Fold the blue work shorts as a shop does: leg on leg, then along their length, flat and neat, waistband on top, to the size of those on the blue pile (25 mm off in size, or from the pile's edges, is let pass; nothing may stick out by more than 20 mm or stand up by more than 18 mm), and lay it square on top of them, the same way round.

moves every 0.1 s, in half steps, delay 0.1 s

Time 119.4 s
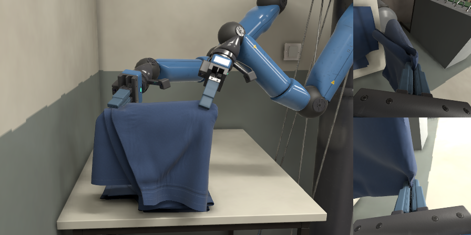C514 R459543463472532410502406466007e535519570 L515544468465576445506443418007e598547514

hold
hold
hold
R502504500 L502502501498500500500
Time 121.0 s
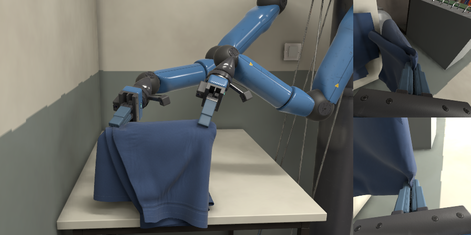C514 R459557468472536411502408461007e535521572 L514557472468570437506435425007e605551519

R498512533 L498514533496500499500
R498512533502500501500 L498514533496500499500
R497514532502500501500 L500512533496498499500
R499512529502498500500 L499512531
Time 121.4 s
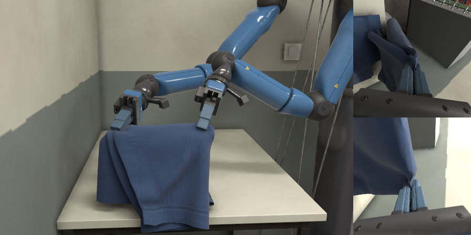C514 R458561475472538412503408460007e536526576 L514561479469569434506432427007e606551521

R499512531 L499512529498500499500
R497512530502498500500 L499512529
R499512529 L499512531498500500500
R499510531502498500500 L499512531498500500500
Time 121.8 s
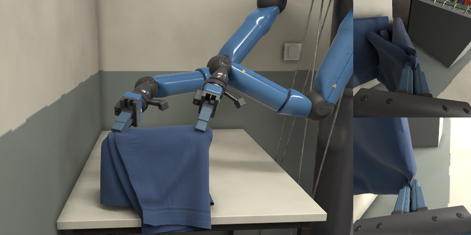C514 R458563480474539412503409459007e537528579 L513563485469568433506431428007e606551523

R497510532 L497510532498500499500
R499508529 L499508529
R498508527502498500500 L498508527498500500500
R497506523 L499506523
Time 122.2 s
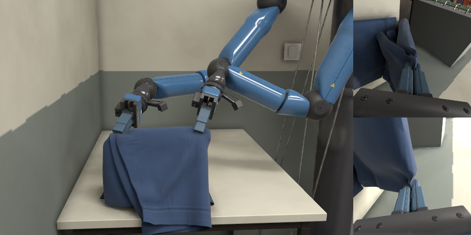C514 R457566487475540412503409458007e538531583 L513566492470567432505430429007e606551525

R498504519 L501504520
R501504514 L499502515
R500500510500500500500 L500500510498500500500
hold
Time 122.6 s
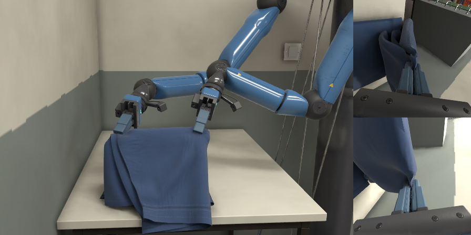C514 R457567491476541412504410457007e538533586 L512567496469567432506430429007e606551526

L500500502
R500500500
hold
hold
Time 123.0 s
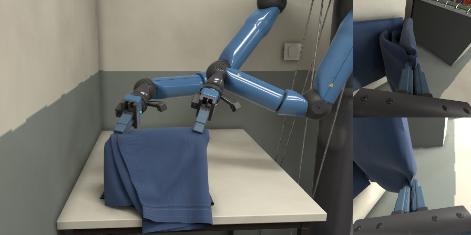C514 R457568492476541412503410457007e538533586 L512568496469566431506429429007e607551527

R500498500500500500500
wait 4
R501502504 L501502504
R500506508 L500506508
R499512513 L501512512498500499500
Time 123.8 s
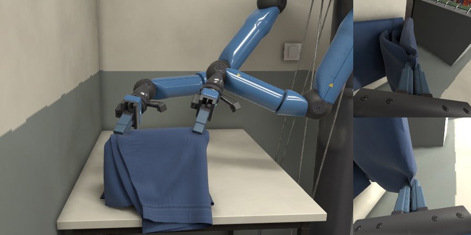C514 R457568492476541412503410457007e538533586 L512568497469566431506429429007e607551527

R500516516502500500500 L500516516
R501520520 L501520520498500500500
R499524523 L500524525496502501500
R500528525502500500500 L500528525
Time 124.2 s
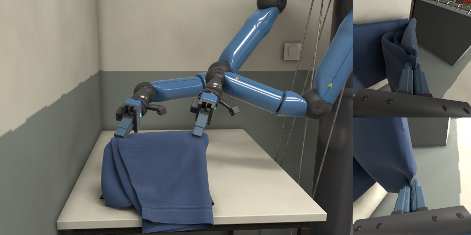C514 R457572496476542413503410456007e538534588 L512572501469565431506428430007e607551528

R498528525 L500526525498500500500
R498526525502500501500 L498526525498500500500
R498526525 L498526525
R498526525 L498526527496500501500
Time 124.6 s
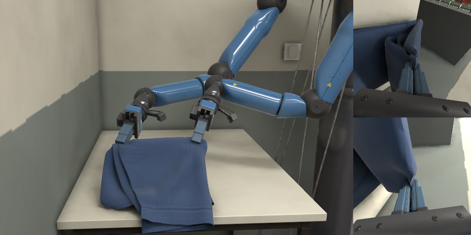C514 R456579502476544413504411454007e539535591 L512579507469564429505427432007e607551530

R498526525502500500500 L500526527
R498526525 L500526527496502501500
R498528527 L498524525496502501500
R498526527502502501500 L498524525494502499500
